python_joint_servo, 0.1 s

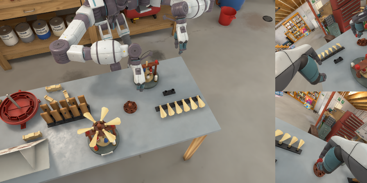R joints 129 44 -90 113 55 -91 88, 775 -139 171, 5 -1 -100, 94 -33 5, 6, tips 21 38 153, 24 72 155, 9 55 79. L joints 117 59 -59 127 69 -90 56, 658 197 273, 5 -2 -100, -99 13 -5, 22, tips 21 -28 153, 22 -87 155, 9 -54 93. Torso joints 326. Base. Camera 1475 -479 1299, -50 23 -83, 42 91 0
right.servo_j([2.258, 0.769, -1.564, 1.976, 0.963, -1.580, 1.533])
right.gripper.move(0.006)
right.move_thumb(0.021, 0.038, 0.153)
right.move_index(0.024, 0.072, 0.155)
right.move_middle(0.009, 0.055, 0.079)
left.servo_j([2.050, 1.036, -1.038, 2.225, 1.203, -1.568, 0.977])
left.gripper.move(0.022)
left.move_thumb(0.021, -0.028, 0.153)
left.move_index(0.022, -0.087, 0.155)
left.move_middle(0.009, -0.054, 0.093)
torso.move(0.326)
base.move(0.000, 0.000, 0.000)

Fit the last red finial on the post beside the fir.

right.servo_j([2.296, 0.766, -1.550, 2.104, 1.021, -1.683, 1.631])
right.gripper.move(0.000)
right.move_thumb(0.022, 0.047, 0.151)
right.move_index(0.025, 0.064, 0.152)
left.servo_j([2.054, 1.034, -1.036, 2.222, 1.204, -1.571, 0.976])
left.move_index(0.022, -0.088, 0.154)
left.move_middle(0.009, -0.054, 0.092)
torso.move(0.324)
